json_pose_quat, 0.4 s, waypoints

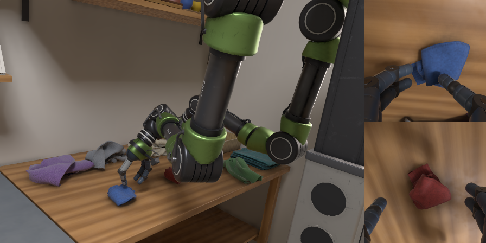R 526 -215 99, 0 0 -100, -99 14 0, 116, tips 0 -67 145, 12 67 147, -12 67 147. L 499 58 65, 19 0 -98, 4 100 1, 37, tips 0 28 146, 12 -26 147, -12 -27 147. Base. Camera -266 745 533, 63 -74 -23, -74 -66 13
{"right": {"position": [0.526, -0.215, 0.099], "rotation": [0.002, -0.656, 0.755, -0.001], "gripper": 0.116, "thumb": [0.000, -0.067, 0.145], "index": [0.012, 0.067, 0.147], "middle": [-0.012, 0.067, 0.147]}, "left": {"position": [0.499, 0.058, 0.065], "rotation": [0.097, 0.020, 0.995, 0.002], "gripper": 0.037, "thumb": [0.000, 0.028, 0.146], "index": [0.012, -0.026, 0.147], "middle": [-0.012, -0.027, 0.147]}, "base": [0.000, 0.000, 0.000]}

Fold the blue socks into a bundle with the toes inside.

{"right": {"gripper": 0.115, "thumb": [0.000, -0.066, 0.146], "index": [0.012, 0.066, 0.147], "middle": [-0.012, 0.066, 0.147]}, "left": {"position": [0.503, 0.067, 0.079], "rotation": [0.065, 0.141, 0.988, 0.001], "gripper": 0.046, "thumb": [0.000, 0.033, 0.146], "index": [0.012, -0.032, 0.147], "middle": [-0.012, -0.032, 0.147]}, "base": [0.001, 0.000, -0.001]}
